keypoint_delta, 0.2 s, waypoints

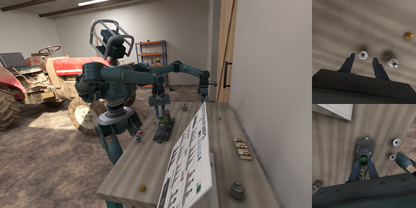R -6 365 764, 1 100 0, -98 0 -19, 21. L 320 427 1068, 0 100 0, -18 0 -98, 52. Base. Camera 495, -3 35 93, 100 9 0

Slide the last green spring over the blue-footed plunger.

R499508500498500499506500501 L500500501500500499500500499 B500500500
